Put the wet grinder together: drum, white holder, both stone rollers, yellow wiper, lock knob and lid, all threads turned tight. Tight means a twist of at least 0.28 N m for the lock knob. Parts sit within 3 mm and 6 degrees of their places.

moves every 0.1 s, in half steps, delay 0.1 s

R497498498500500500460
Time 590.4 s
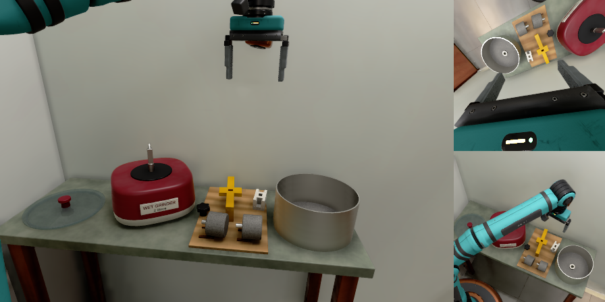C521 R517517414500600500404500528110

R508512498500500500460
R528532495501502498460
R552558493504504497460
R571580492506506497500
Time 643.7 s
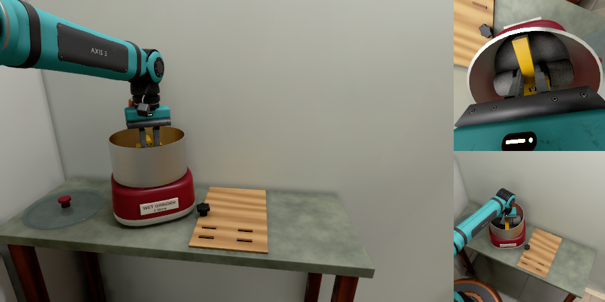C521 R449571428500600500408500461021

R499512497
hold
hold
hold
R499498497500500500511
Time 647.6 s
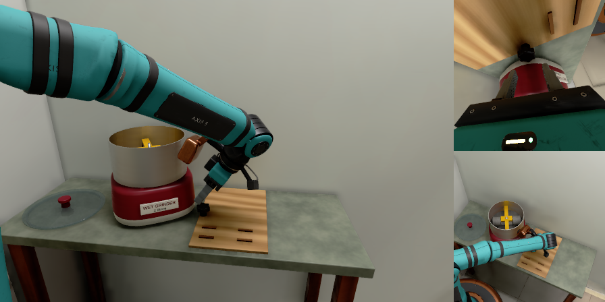C521 R484598419445582518469500405052

hold
R498498499
hold
R498502499
R498514499
R498530499
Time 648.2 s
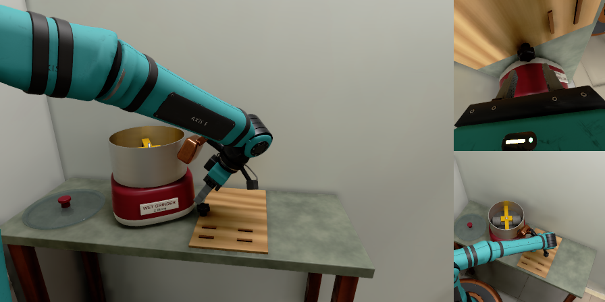C521 R484598419445582518469500405052

R498544499
R497550498
R497546498
R498534499
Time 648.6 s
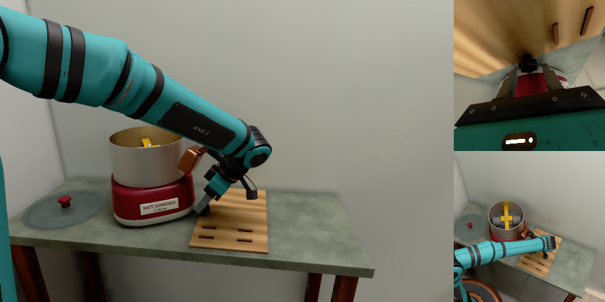C521 R484606419445582518469500405052

R498520499
hold
hold
R499496497500500500476
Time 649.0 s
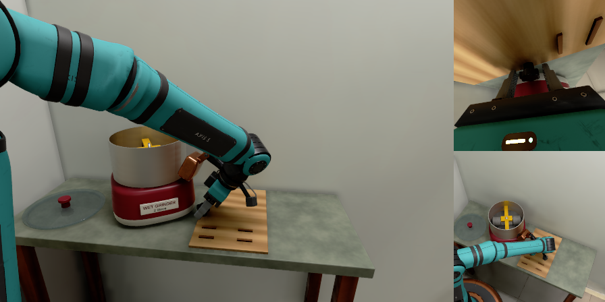C521 R483610419445582518469500405052

hold
R498498499
hold
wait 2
R498472499500500500490
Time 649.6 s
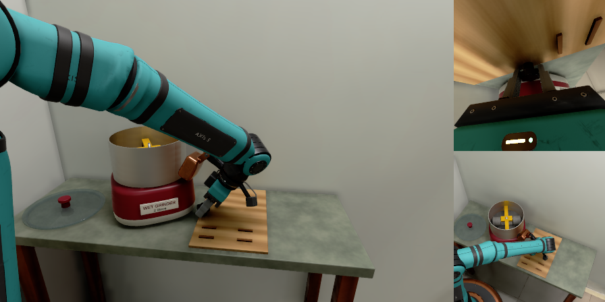C521 R484610419445582518469500405035

R498442499
R498406499500498500500
R497386496500494500500
R497374498500492500500
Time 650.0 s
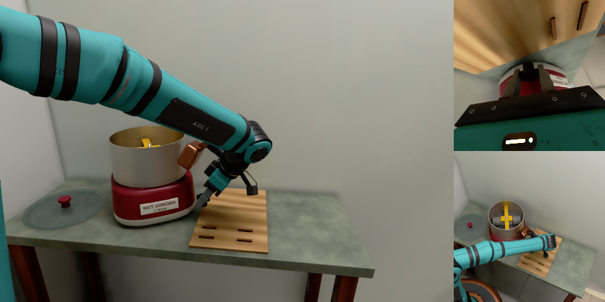C521 R484599419445582517470500405035

R497370498500492500500
R494370499500492500500
R490370501502492501500
R481372505502490501500
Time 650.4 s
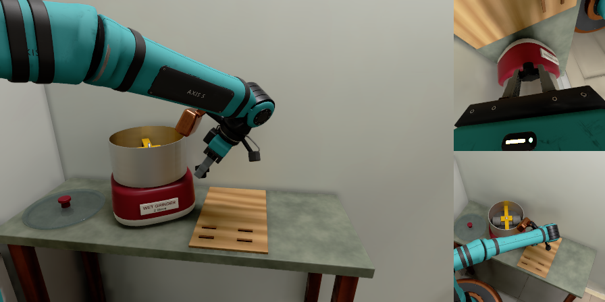C521 R483576419445582514475500403035

R468376512500490500500
R448386519500490500500
R427404528500492500500
R406438537502492501500
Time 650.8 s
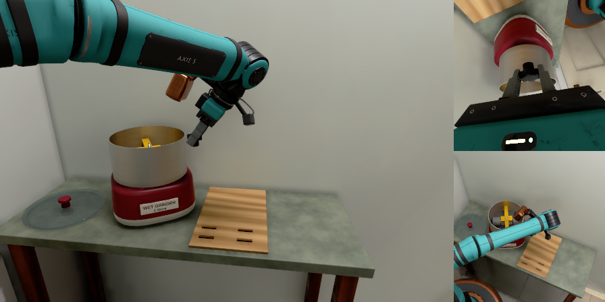C521 R477555422444582511480500402035

R392472545502490501500
R386500548502490501500
R386514548501492503500
R396526543501494503500
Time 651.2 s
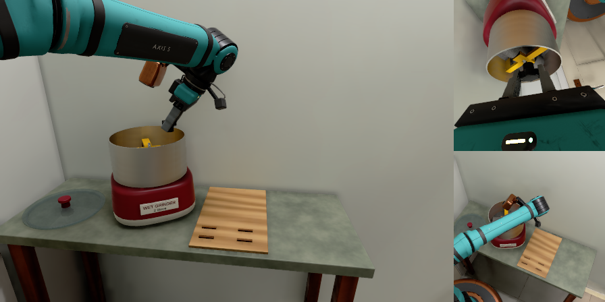C521 R459551430444582508486500401035

R412534535
R442538522500498500500
R471536511
R491526504
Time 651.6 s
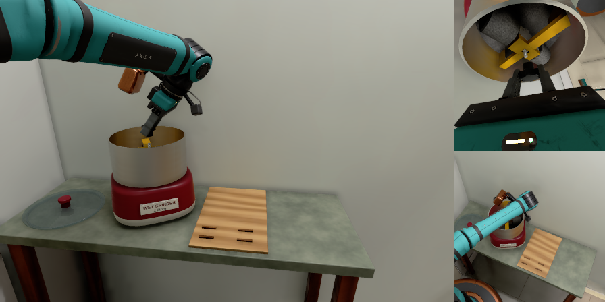C521 R445557435443582506488500401035

hold
hold
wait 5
R501498498
hold
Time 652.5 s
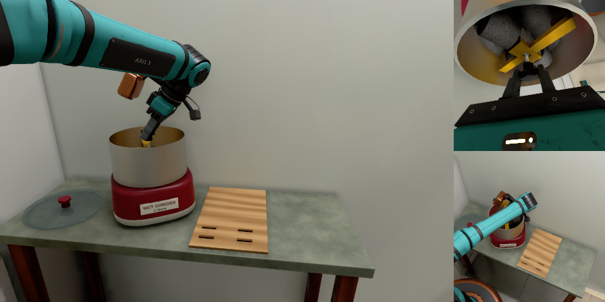C521 R444559436443582506488500401035

hold
hold
R498506499
R498512499502500501500
R498518499
